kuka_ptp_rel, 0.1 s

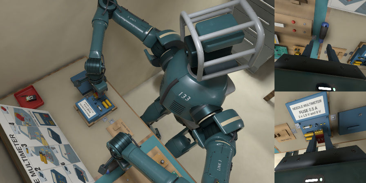R joints 116 52 -118 121 -78 76 48, 383 -206 90, -1 2 -100, 27 -96 -2, 25. L joints 122 35 -120 113 -70 71 80, 408 136 116, 0 0 -100, 22 -98 0, 45. Torso joints 357. Base. Camera 496 311 970, -29 -44 -85, -91 41 10

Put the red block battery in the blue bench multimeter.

R: PTP_REL {A1 -0.16, A2 0.00, A3 -1.00, A4 0.05, A5 -0.64, A6 -0.93, A7 -0.07}
R: GRIP(0.0)
L: PTP_REL {A1 0.01, A2 0.06, A3 -0.02, A4 0.05, A5 -0.03, A6 -0.02, A7 -0.01}
